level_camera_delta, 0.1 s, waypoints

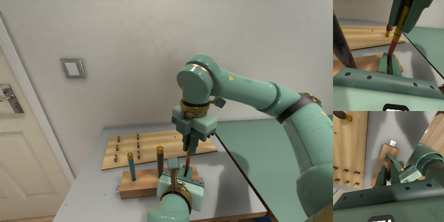R 67 278 303, -1 100 2, 65 2 -76, 12. L 65 369 303, 31 35 88, 94 0 -33, 9. Base. Head -38 27. Camera 1254, 0 46 89, 100 0 0

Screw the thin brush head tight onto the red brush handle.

R499500500499583502497 L500500501499501500491 B500500500 E505501
